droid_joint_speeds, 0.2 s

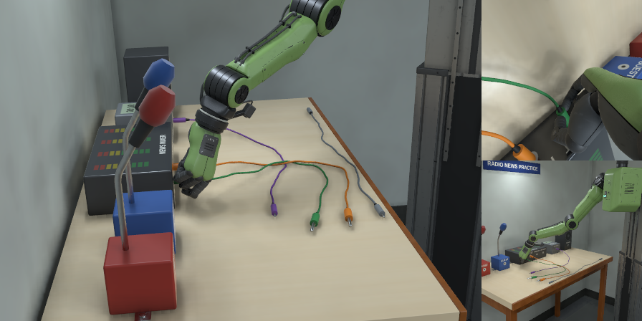R joints 28 17 43 -49 -62, 556 -425 838, -3 -74 -67, 66 48 -57, 3, tips 18 33 107, 19 58 107, 6 45 62, -10 43 56. Torso joints 870. Base. Camera 1495 282 1361, -79 -48 -38, -50 86 -3

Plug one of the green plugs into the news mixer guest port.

[0.04, 0.01, -0.09, 0.04, -0.01, 1.00, 0.000, 0.000, 0.000, 0.000, 0.000, 0.000, 0.000, 0.000, 0.000, 0.000, 0.000, 0.000, 0.000, 0.000, 0.000, 0.00]
